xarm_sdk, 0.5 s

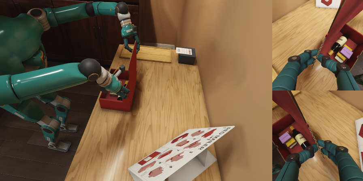R 682 -154 981, 36 43 -83, 77 -64 -1, 0, tips 0 -5 145, 12 6 146, -12 14 146. L 678 161 983, 38 -43 -82, -75 -66 0, 0, tips 0 6 144, 12 -5 146, -12 -13 146. Base. Camera 793 -617 1499, -8 67 -73, 99 15 3
right.set_servo_cartesian([681.9, -154.4, 981.3, -179.6, -34.2, 49.8])
right.set_gripper_position(0)
right.move_thumb(0.0, -5.3, 144.5)
right.move_index(11.5, 5.7, 146.0)
right.move_middle(-11.5, 14.4, 146.3)
left.set_servo_cartesian([678.3, 160.8, 983.4, 179.8, -35.1, -48.6])
left.set_gripper_position(0)
left.move_thumb(0.0, 6.1, 144.2)
left.move_index(11.5, -4.9, 146.5)
left.move_middle(-11.5, -13.2, 145.7)
base.move(0.0, 0.0, 0.0)

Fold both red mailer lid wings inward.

right.set_servo_cartesian([667.8, -135.7, 982.9, -179.9, -34.7, 28.9])
right.move_thumb(0.0, 12.5, 134.3)
right.move_index(11.5, -10.0, 138.2)
right.move_middle(-11.5, -1.6, 140.1)
left.set_servo_cartesian([664.0, 141.9, 982.5, 179.6, -35.1, -27.2])
left.move_thumb(0.0, -11.3, 134.5)
left.move_index(11.5, 13.0, 137.6)
left.move_middle(-11.5, 0.6, 140.5)
